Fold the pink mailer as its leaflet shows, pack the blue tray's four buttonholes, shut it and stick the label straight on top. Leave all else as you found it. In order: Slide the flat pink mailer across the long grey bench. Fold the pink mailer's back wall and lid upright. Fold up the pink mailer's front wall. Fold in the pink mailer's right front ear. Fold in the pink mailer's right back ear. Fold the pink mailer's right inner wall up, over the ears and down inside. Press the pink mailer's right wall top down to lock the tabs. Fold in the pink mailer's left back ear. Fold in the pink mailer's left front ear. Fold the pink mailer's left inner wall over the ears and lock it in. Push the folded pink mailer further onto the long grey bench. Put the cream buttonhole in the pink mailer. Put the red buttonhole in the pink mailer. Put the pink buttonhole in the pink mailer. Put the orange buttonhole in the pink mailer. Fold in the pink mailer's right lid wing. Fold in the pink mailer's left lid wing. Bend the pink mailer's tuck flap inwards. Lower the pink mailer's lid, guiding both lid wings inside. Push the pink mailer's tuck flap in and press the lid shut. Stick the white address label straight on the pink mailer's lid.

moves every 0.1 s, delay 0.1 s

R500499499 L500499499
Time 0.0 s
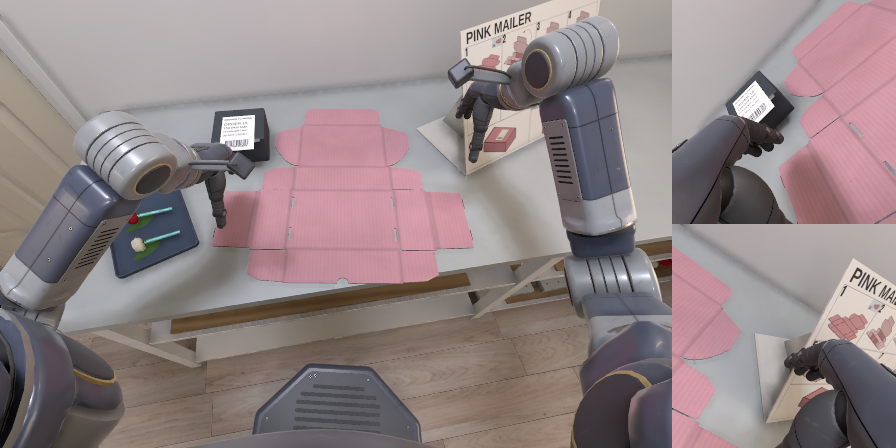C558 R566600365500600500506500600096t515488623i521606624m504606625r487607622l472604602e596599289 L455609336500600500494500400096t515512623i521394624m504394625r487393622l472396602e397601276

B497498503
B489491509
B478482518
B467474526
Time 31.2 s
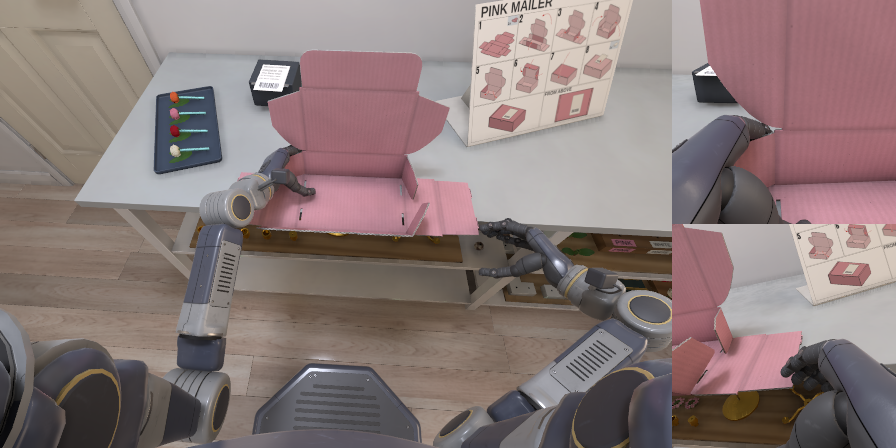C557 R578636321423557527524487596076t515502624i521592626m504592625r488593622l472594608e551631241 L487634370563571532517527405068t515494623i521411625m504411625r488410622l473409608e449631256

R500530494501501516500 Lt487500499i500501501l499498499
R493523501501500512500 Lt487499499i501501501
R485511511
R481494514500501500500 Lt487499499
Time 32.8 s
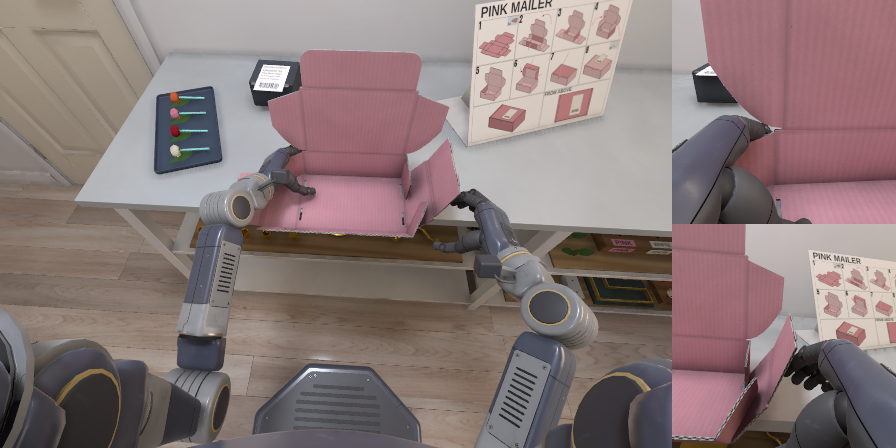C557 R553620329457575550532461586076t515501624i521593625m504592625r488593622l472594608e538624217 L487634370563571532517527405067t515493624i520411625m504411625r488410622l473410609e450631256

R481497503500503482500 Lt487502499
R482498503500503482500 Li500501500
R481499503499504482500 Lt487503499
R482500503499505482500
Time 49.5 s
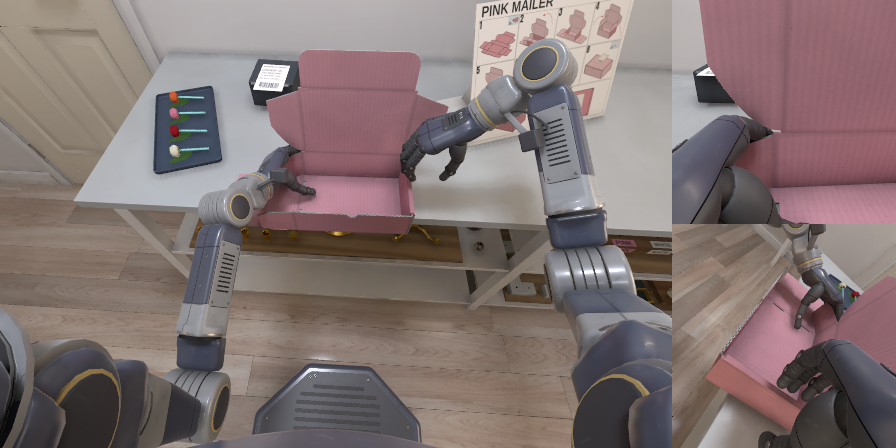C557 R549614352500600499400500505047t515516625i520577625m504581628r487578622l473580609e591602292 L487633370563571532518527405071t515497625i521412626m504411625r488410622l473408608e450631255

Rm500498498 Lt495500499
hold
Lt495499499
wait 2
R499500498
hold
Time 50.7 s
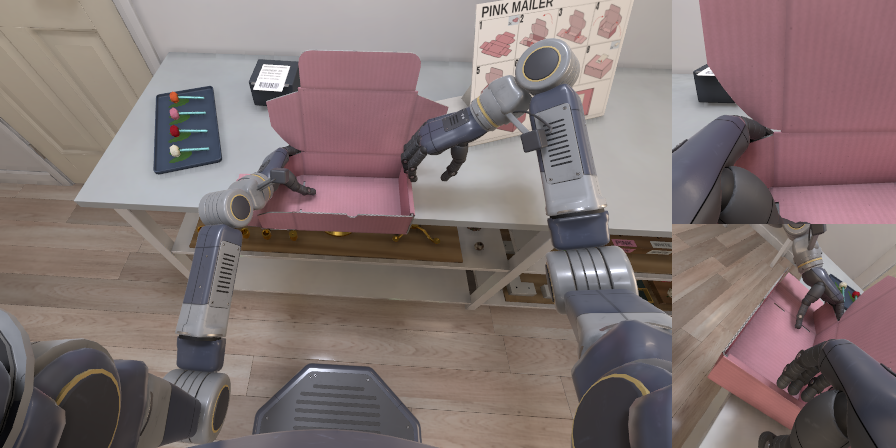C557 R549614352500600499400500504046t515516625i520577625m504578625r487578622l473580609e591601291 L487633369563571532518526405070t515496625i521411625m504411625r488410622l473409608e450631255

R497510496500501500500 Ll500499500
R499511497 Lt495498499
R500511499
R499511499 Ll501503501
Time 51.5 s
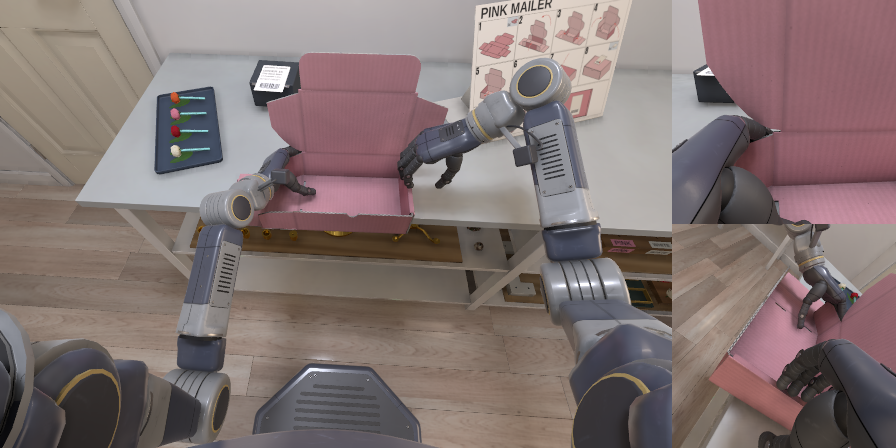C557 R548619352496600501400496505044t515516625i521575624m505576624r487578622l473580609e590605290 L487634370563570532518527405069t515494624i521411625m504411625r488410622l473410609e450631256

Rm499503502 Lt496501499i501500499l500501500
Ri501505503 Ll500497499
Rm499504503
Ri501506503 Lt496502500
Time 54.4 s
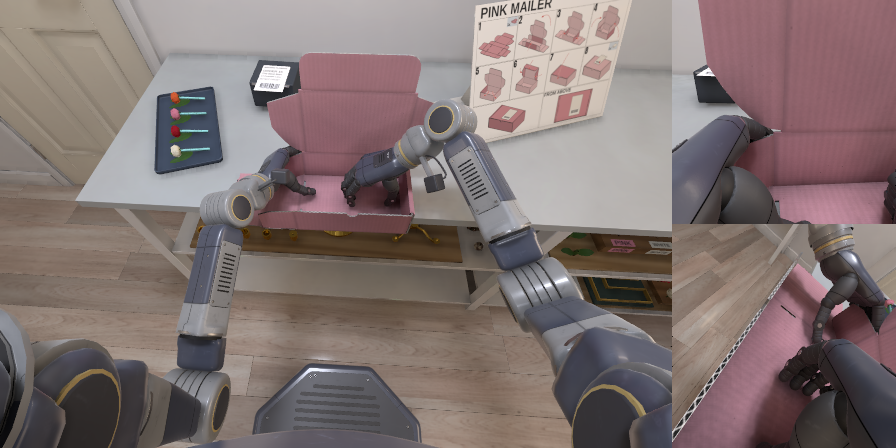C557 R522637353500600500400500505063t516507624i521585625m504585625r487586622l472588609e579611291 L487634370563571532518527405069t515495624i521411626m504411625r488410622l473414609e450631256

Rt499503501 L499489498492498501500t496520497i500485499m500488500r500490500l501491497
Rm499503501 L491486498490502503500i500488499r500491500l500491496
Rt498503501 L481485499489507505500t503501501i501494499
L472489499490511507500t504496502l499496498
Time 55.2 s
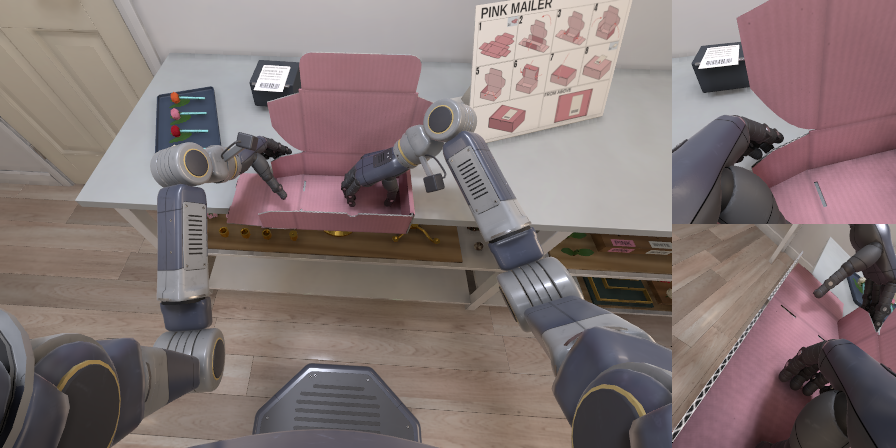C557 R522637353500600500400500505062t515508625i521585625m504584625r487586622l472588609e579611291 L474628365554584505499507400096t515510624i521395624m504398625r487397622l472398604e446628271

L515498481501504519500
L528499488501502518500
L535499494501501517500
Rt498504500 L534498498501501515500
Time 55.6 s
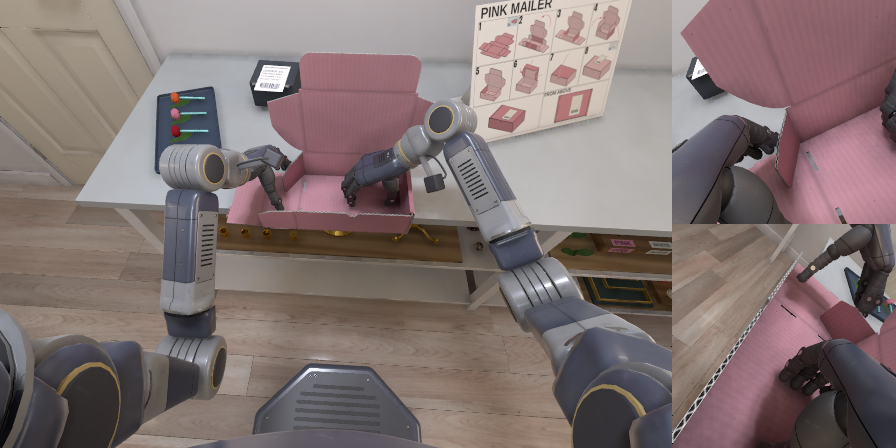C557 R522637353500600500400500505063t515508624i521586625m504585625r487586622l472588609e579611291 L477627357529595504492507401095t515509624i521398626m504398625r487397622l472398604e448629270

Ri500499500 L527499501500500512500
L504500501i502498499
Rm500504502 L477501500500501500500
Rm500504502 L457501500499500496500
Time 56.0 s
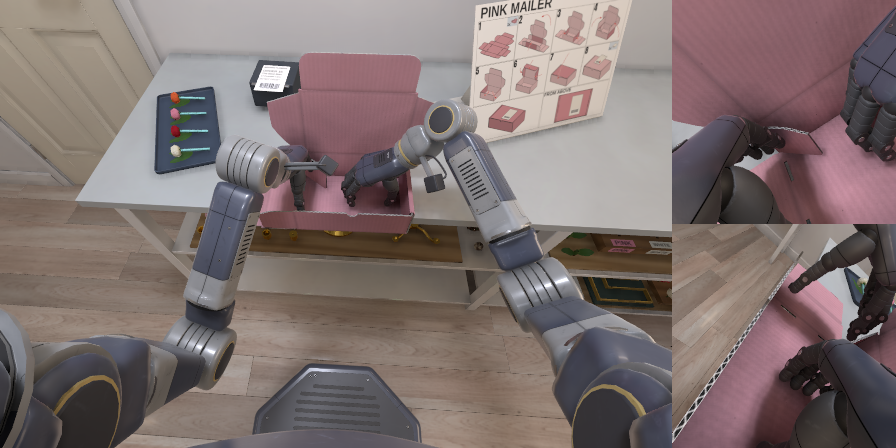C557 R522637353500600500400500505063t515508624i521586625m504585625r487586622l472588609e578611291 L485627355513599505491506401094t515509624i521400626m504398625r487397622l472398604e449627274

L449501500498499493500
L450501494498497490500i500496499
Rt497504501 L457501486497495489500
Ri500498501m499505502 L483500482498497493500
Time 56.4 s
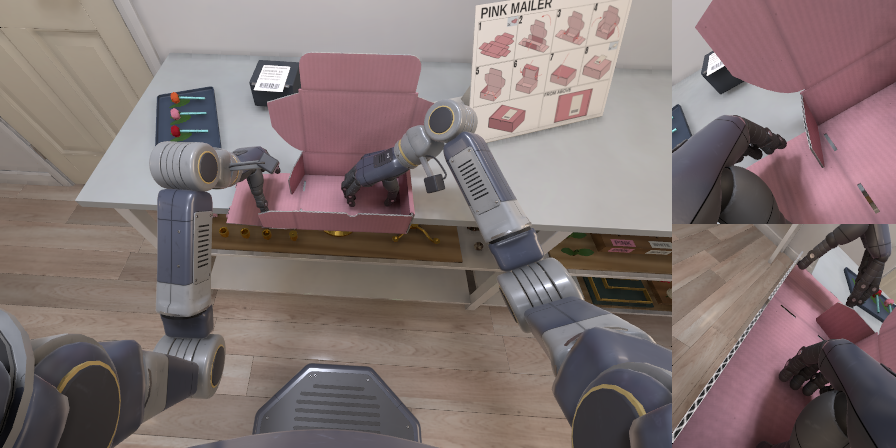C557 R522637353500600500400500506063t515508624i521586625m504585625r487586622l472588609e579611290 L466627354522597503493505400094t515509624i521401626m504398625r487397622l472398604e446629268

L512500483499499497500
L526501499
Rt497505500 L526501519
R501519499t499503500i500499500m500501501 L523501528500500503500
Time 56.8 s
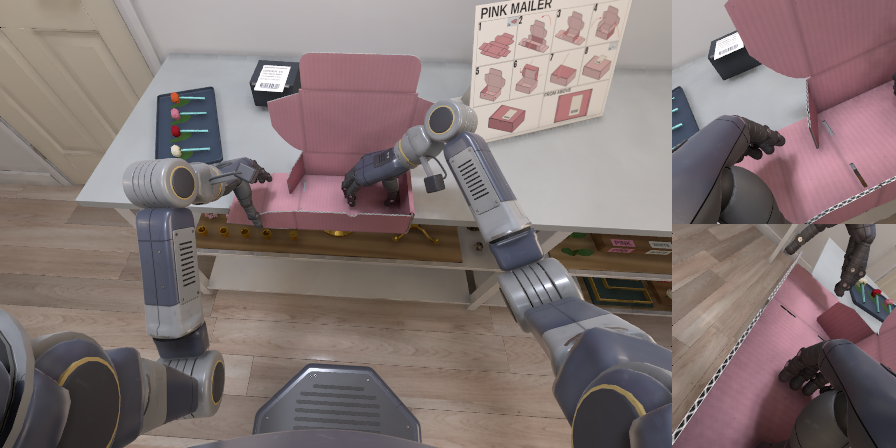C557 R522636353500600501400500506062t515508625i521586626m504585625r487586622l472588609e579611291 L466626349529596503497504400096t515509624i521398625m504398625r487397622l472398604e447630264

Rt500506500i500497500m500499500 L521500526500500506500
Rt500509500i500496500m500498500 L528500513500500510500
Rt500509500 L537500501501500513500
Rt500508500i500497500 L540500496501500510500t502499501
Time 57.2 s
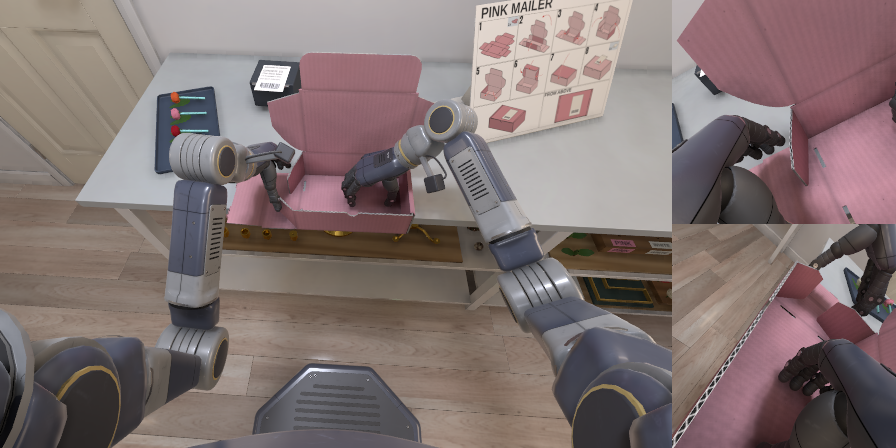C557 R522637353500600500400500506062t515507625i521585626m504584625r487586622l472588609e579611290 L476626357521598502496503400096t514509624i521397625m504398625r487397622l472398604e448627273

Rt500506500i500498500m500499500 L539500496500500505500
Rt500505500m500501500 L537501496500500502500i501500500
Rt500505500i500499500m500501500 L532500497500500501500t506501500
Rt499504500 L519500499t504502500
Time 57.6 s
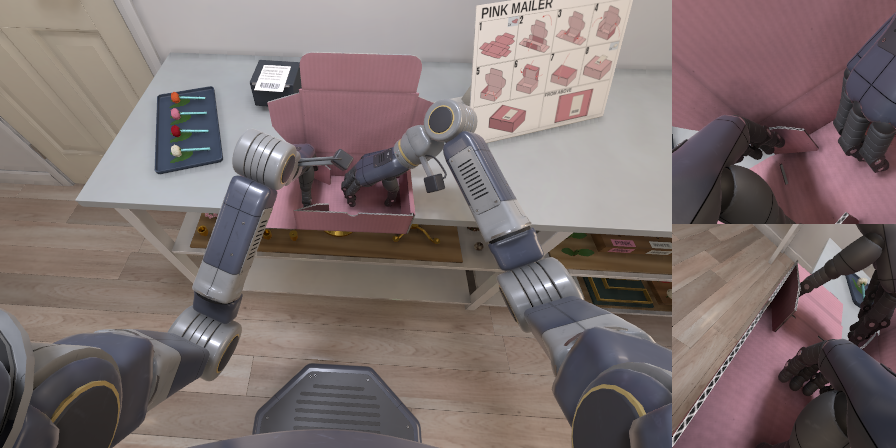C557 R522637353500600500400500505063t516507624i521585625m504584625r487586622l472588609e579611290 L492626355511599503496504400093t513506625i521399626m504398625r487397622l472398604e452626278

hold
Ri500499500 L489501502t502502499m501499500
Rt499503501 L475501504t501502499
L464501506500500499500t500502499
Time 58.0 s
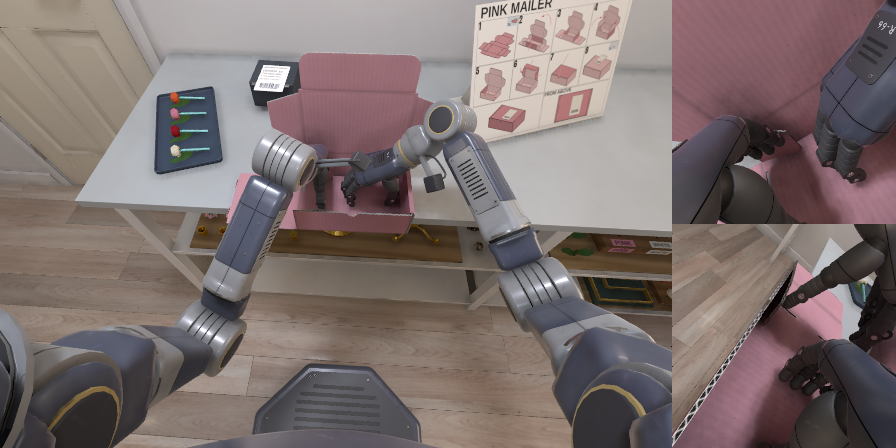C557 R522637353500600500400500505063t516507624i521586625m504585625r487586622l472588609e578611290 L494626355510599503496504400095t517508624i521398625m504399626r487397622l472398604e452626279

Rt499502501 L459502506t499502500
L463501506e489502494
L472501505t498500500e491501497
L485501503500500500500t498499500e495501499
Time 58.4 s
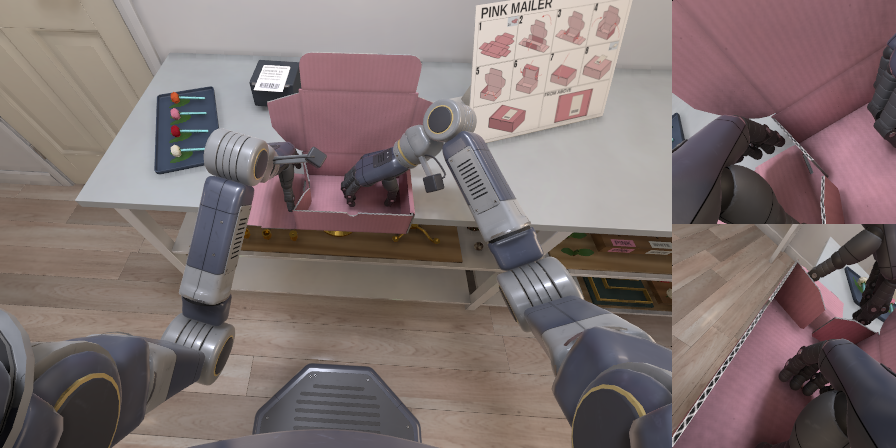C557 R522637353500600500400500505063t516507624i521585625m504584624r487586622l472588609e579611291 L479626357511599503496504400096t517510624i521398625m504398626r487397622l472398604e448627275

L495501501
hold
hold
hold
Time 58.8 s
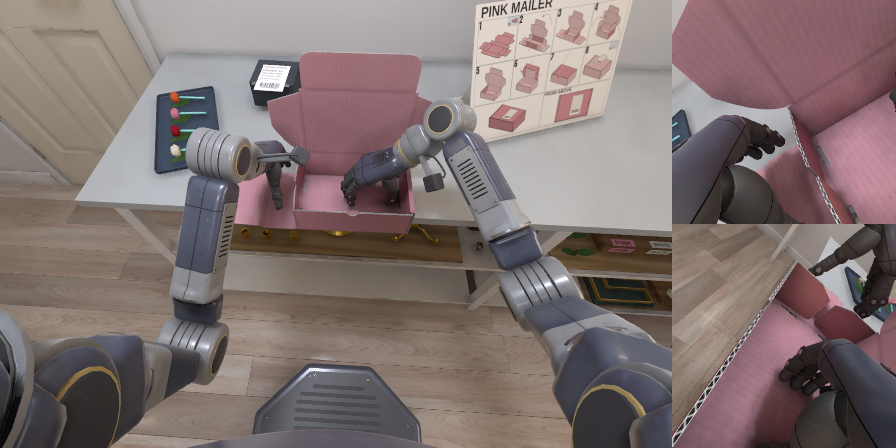C557 R522636353500600500400500506063t516507624i521585625m504584624r487586622l472588609e579611291 L474626358512599504496504400096t515509624i521398625m504398626r487397622l472398604e447627275

hold
L501501501
L502501502
hold
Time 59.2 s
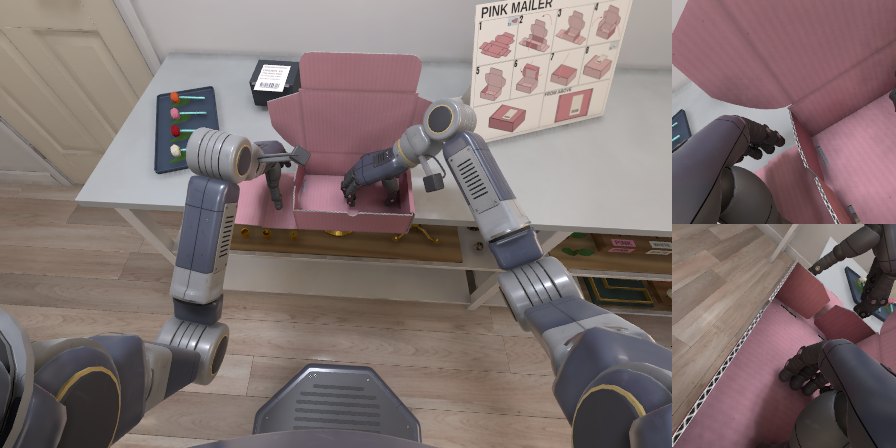C557 R522636353500600500400500506063t516507624i521585625m504584624r487586622l472588609e579611291 L474626358511599503496504400095t515508624i521398625m504398626r487397622l472398604e447627275

L501501501
hold
hold
L489498494501499494500t500491501i500508500m500507500r500507500l500506503
L477496487502499489500t500486501i500512500m500511500r500511500l500509504
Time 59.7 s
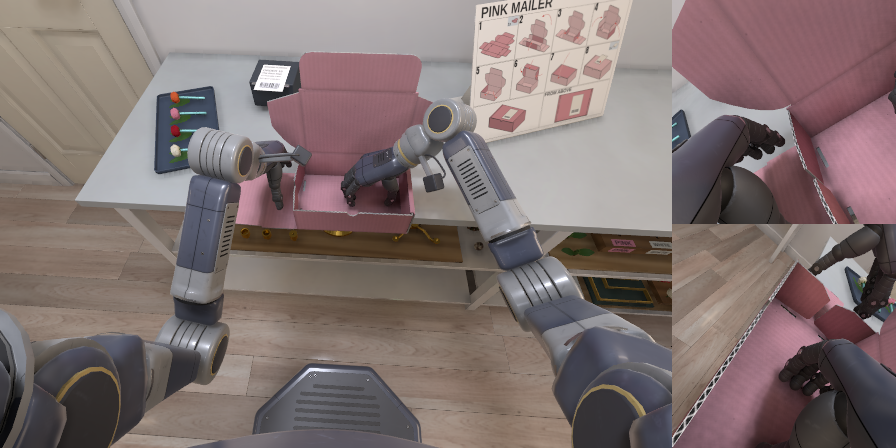C557 R522636353500600500400500506063t516507624i521585625m504584624r487586622l472588609e579611291 L474626358512599504496504400095t515508624i521398625m504398626r487397622l472399604e447627275

L469495483503499485500t500488500i500511500m500511500r500511500l500510504
L466496481504499482500t500491500i500510500m500512500r500511500l500509503
L467499479504498481500t500501500i500501500m500501500r500507500l500505501
L470502478503498482500t500490500i500506500m500503500r500507500l500505501
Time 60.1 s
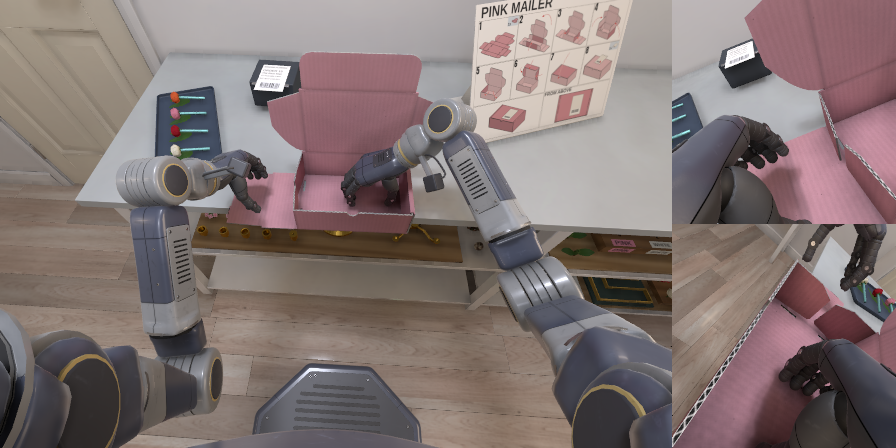C557 R522636353500600500400500506063t516507624i521585625m504584624r487586622l472588609e579611291 L461624350536593509500510401065t515493625i521414626m504413626r488412622l472411609e447630264

L473506478502498482500t500498500i500502500m500504500r500502500l500503500
L475509478502498481500i500504500r500502500
L477511479502498481500t500497500i500502500m500502500r500501500
L478512479502498482500t501483498i500509499m500503499
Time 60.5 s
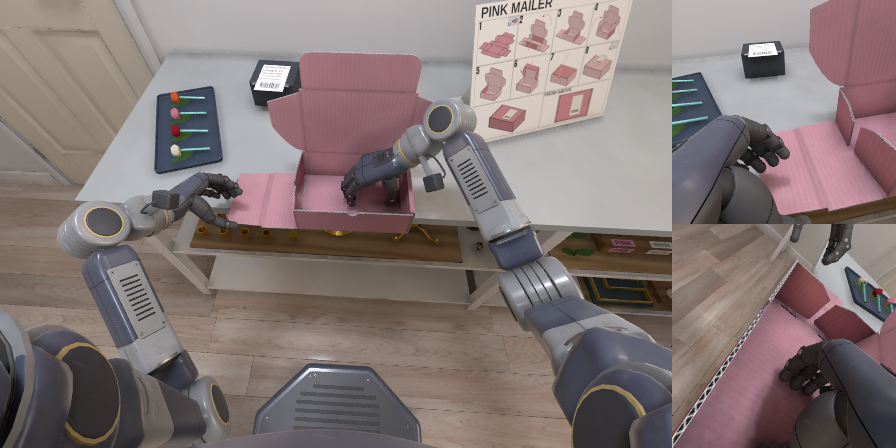C557 R522636353500600500400500506063t516507624i521585625m504584624r487586622l472588609e579611291 L450626340560579515506514401059t515491625i521417626m504416626r488416622l473415609e451631252

L481517481501499482500t500500499i500501500m500501500
L484523484500499481500t500504500i500498500
L489529487500499481500
L493532490500499482500
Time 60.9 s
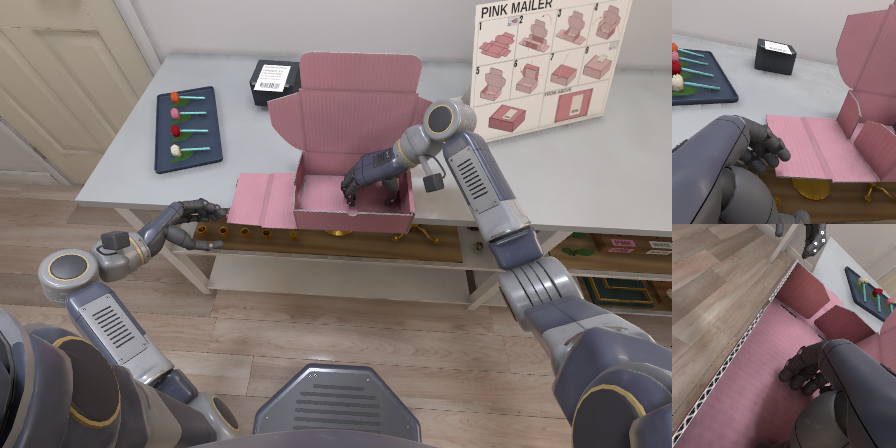C557 R522636353501600500400500506063t516507624i521585625m504584624r487586622l472588609e579611291 L443633332579558518512513402054t515487624i521419626m504417626r488417622l473415609e455631246

L499531495499499484500
L505526500499499487500
L514514508500499493500
L521500513502499499500
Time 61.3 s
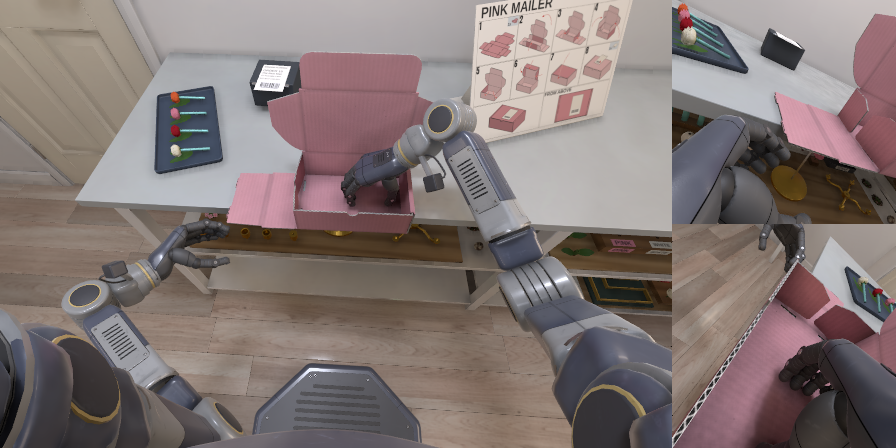C557 R522636353500600500400500506063t516507624i521585625m504584624r487586622l472588609e579611291 L444644330590539519517510402056t515489625i521418626m504417626r488417622l473415609e457631244

L517481510507498504500
L509469505512496508500
L506472504515496509500
L506481505516498509500
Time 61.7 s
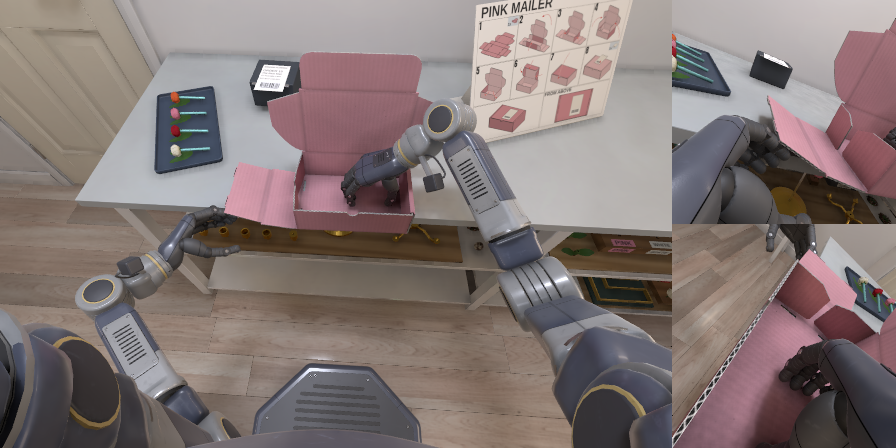C557 R522636353500600500400500506063t516507624i521585625m504584624r487586622l472588609e579611291 L449636334586543528519524405056t515489625i521418626m504417626r488417622l473415609e460630239

L507486506516499509500
L507488506517499510500
L507489506517500510500
L507489507516502509500i501499500
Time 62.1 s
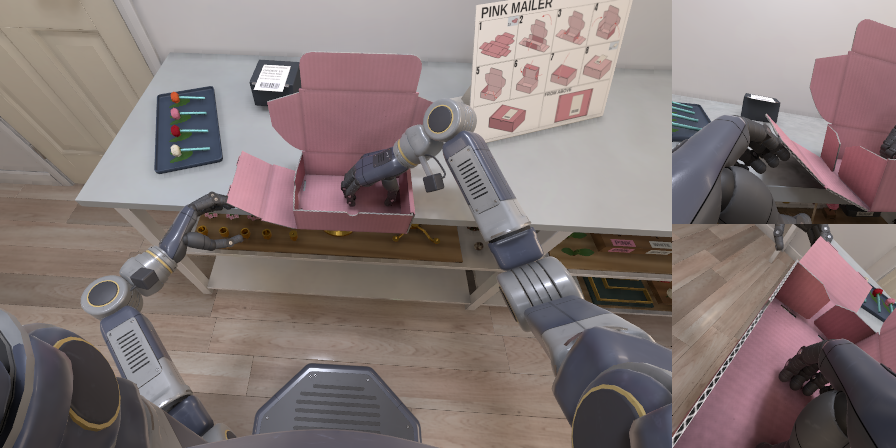C557 R522636353501600500400500506063t516507624i521585625m504584624r487586622l472588609e579611291 L452630336579546540515549414056t515489625i521418626m504417626r488417622l473415609e462629236

L507490507515505509500
L506492508514507510500
L506492509514509510500
L506492509513509509500
